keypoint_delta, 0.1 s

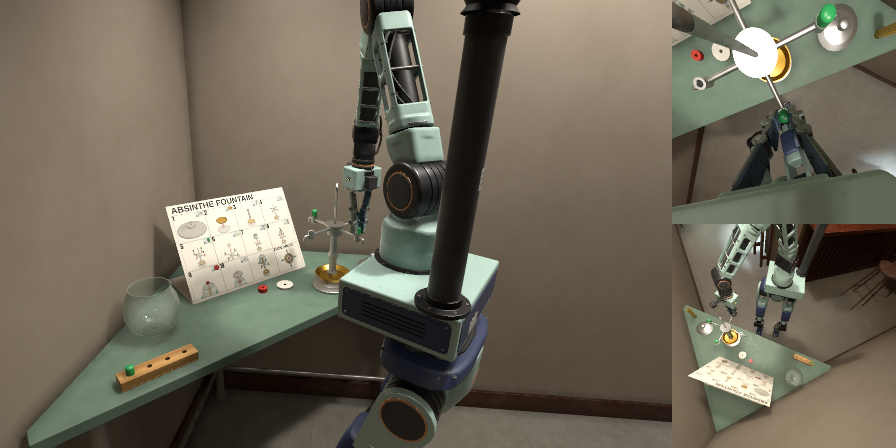R 87 420 1112, 0 100 1, 82 0 58, 16. Base. Camera 658, 2 35 94, 100 -5 0

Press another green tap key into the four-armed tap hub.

R501495499513500509486500490 B500500500
